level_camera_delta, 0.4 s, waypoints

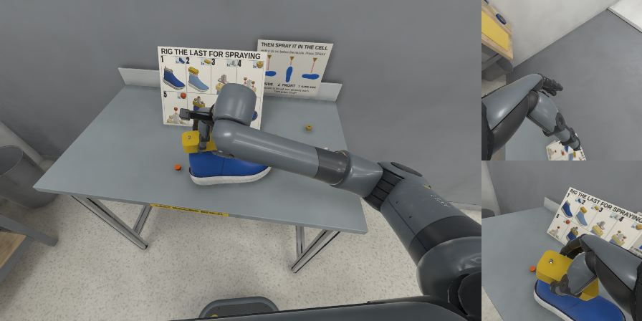R -116 410 408, -36 93 -7, -20 0 98, 53, tips 17 14 123, 27 83 125, 6 83 125, -14 43 56. L -553 125 104, 44 -12 89, 88 -13 -45, 96, tips 17 13 122, 29 -106 123, 6 -107 125, -18 -107 121. Base. Head -4 51. Camera 594, 0 78 63, 100 0 0

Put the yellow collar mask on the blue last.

R500510500500500500485t501519497i500491499m500490498r500500500 L500500500 E501500
